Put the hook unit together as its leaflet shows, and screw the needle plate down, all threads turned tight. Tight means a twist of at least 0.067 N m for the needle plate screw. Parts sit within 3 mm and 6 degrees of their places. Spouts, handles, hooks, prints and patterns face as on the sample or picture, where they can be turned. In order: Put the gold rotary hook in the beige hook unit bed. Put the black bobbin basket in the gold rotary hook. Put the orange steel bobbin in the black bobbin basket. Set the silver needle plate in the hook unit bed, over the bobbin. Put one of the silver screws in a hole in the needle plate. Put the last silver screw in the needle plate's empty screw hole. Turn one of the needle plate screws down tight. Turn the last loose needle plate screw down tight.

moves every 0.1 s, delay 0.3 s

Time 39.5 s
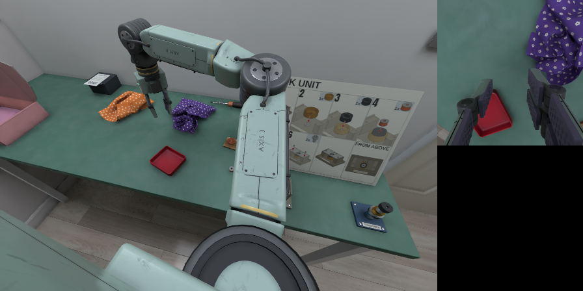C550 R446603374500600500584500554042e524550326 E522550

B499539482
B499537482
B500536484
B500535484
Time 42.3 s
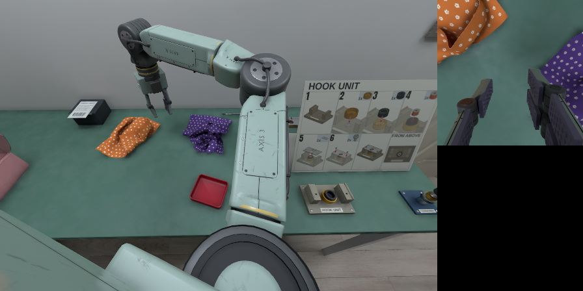C550 R446603374500600500584500554042e523550327 E522550

hold
hold
hold
hold
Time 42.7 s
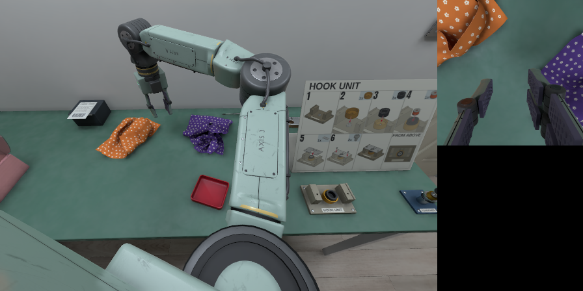C550 R445603374500600500584500554042e522550327 E522550

R502494496496499503496
R505487492492497506500
R508477487487495512500
R509469482483493517500
R510459479480490523500
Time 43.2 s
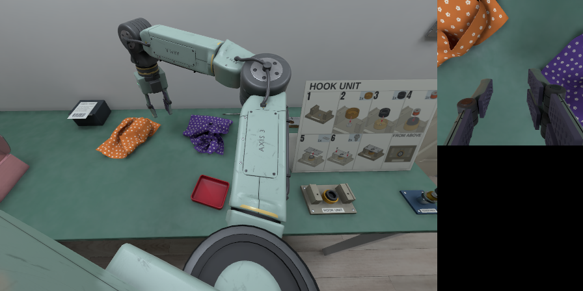C550 R446602373498600498584503555042e523550327 E522550

R510450477480486528500
R510445477482485531500
R509445478484484532500
R510444479486483533500
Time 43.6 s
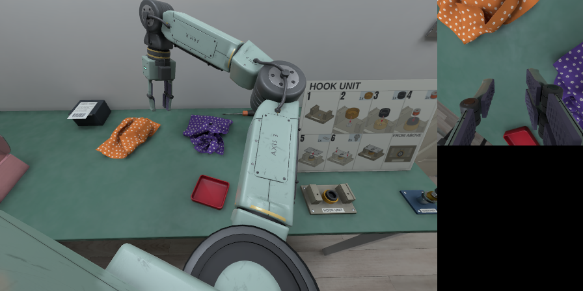C550 R449589366476594475573534559038e531554326 E522550

R511444480488483534500
R513444479489483535500
R514446479490482535500
R516447479491481535500
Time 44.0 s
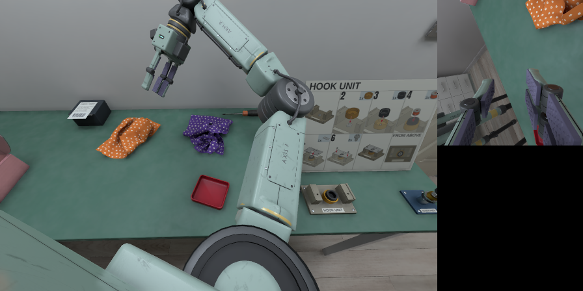C550 R453565357448567447533573559038e537563326 E522550

R518446478492480536500
R521448477493480536500
R524452476494479535500
R528454475494477536500
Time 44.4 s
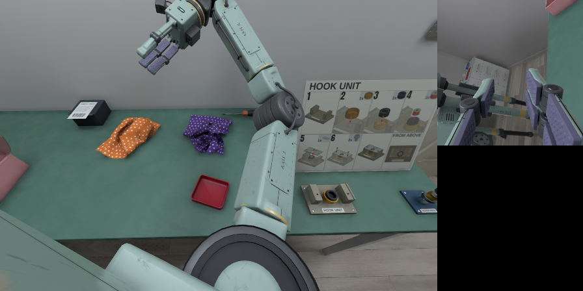C550 R460542348440528425477584550038e536572328 E522550

R530458474495476536500
R533464474496475535500
R536469473497473535500
R540475473499472535500e469508503
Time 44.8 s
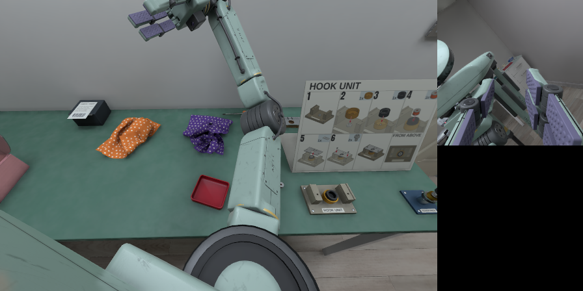C550 R470521338459495409426561529038e527580330 E522550

R542481473500471534500e469505502
R545489474501471534500e468503502
R545496476502470534500e464501501
R546504479504470534500e449505497
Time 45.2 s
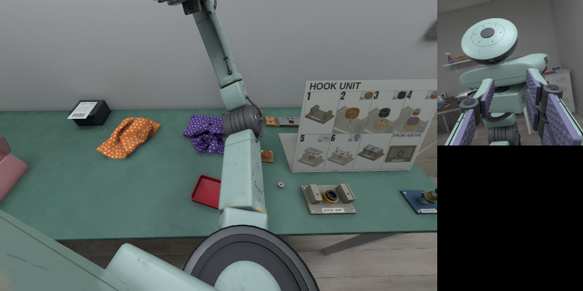C550 R485507326502482402401516495038e515584332 E522550

R547511481504471534500e433504493
R545518485504471533500e427499487
R545524488505471533500e424489480
R544531491505471534500e426480474
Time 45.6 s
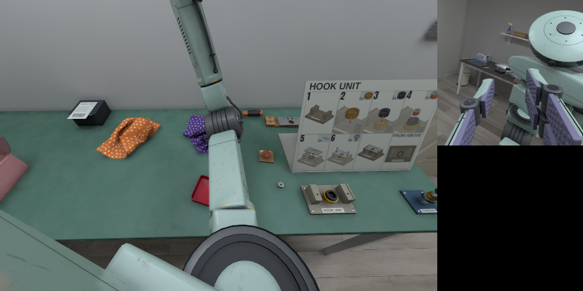C550 R505505316548499412416470454038e499585333 E522550

R540536494504472532500e436472471
R538542496504471533500e449471472
R534546498504472532500e459463471
R531550500504473532500e469460473
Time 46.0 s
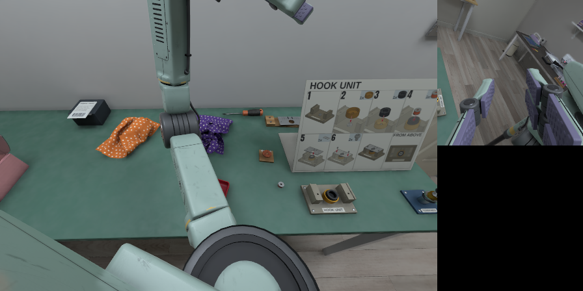C550 R524515310571534438463443426038e470581326 E522550

R527552500504474531500e482460479
R523555500504475531500e492460484
R519556500503476530500
R515558499503475530500
